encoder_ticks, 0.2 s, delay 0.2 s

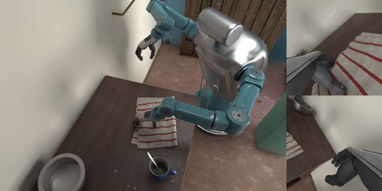R joints 153 35 -91 110 -93 101 -89, 578 -151 173, 1 0 -100, 94 -34 1, 40, tips 15 19 124, 21 74 125, 4 74 125. L joints 122 37 -88 81 84 -60 15, 735 157 16, 0 0 -100, -86 52 0, 76, tips 16 -4 126, 21 -94 126, 4 -96 125. Torso joints 23. Camera 925 627 903, -23 -58 -78, -90 43 -5
3790,2450,1014,3304,994,3192,1032,40,15,19,124,21,74,125,4,74,125,3440,2466,1041,2970,3009,1367,2223,76,16,-4,126,21,-94,126,4,-96,125,23

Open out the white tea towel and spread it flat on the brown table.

3790,2449,1015,3303,995,3192,1032,40,15,19,124,21,74,125,4,74,125,3426,2625,1065,3159,3032,1357,2187,78,15,0,125,21,-93,126,4,-94,125,23
